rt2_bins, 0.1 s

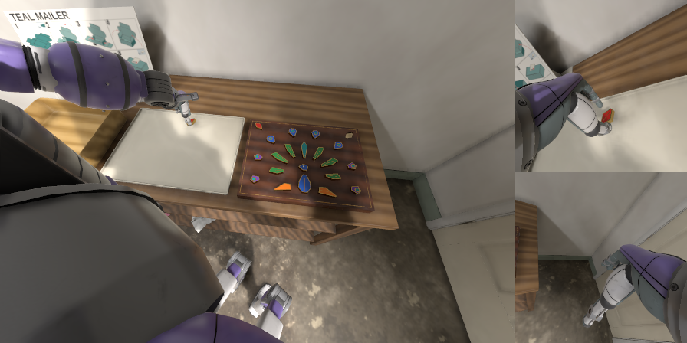R 401 -359 342, 1 0 -100, 99 -17 1, 96, tips 15 -12 123, 21 106 124, 4 106 125, -13 107 122. L 369 546 37, 0 0 -100, -63 -77 0, 21, tips 15 -22 124, 15 -72 125, 6 -43 74, -10 -40 66. Base. Head 37 62. Camera 137 39 515, 38 29 -88, 61 -79 0

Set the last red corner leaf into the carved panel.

0 128 128 128 128 128 128 0 128 128 128 128 128 128 128 128 128 128 128 128 128 128 126 128 128 128 215 128 128 128 128 129 128 128 128 128 128 128 128 128 128 128 128 128
